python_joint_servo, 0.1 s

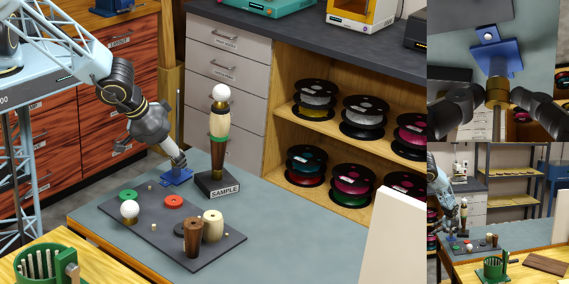R joints 50 48 61 131 -41 14 -124, 592 144 946, 18 52 -84, -94 33 0, 27, tips 0 -26 176, 30 125 156, 0 24 178, -30 124 157. Torso joints 532. Base. Camera 1508 -875 1760, -54 69 -49, 77 63 4
arm.servo_j([0.875, 0.838, 1.073, 2.278, -0.717, 0.242, -2.169])
arm.gripper.move(0.027)
arm.move_thumb(0.000, -0.026, 0.176)
arm.move_index(0.030, 0.125, 0.156)
arm.move_middle(0.000, 0.024, 0.178)
arm.move_ring(-0.030, 0.124, 0.157)
torso.move(0.532)
base.move(0.000, 0.000, 0.000)

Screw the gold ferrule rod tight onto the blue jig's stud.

arm.servo_j([0.834, 0.786, 1.024, 2.297, -0.700, 0.183, -2.109])
arm.gripper.move(0.023)
arm.move_thumb(0.000, -0.027, 0.176)
arm.move_middle(0.000, 0.021, 0.177)
arm.move_ring(-0.030, 0.125, 0.157)
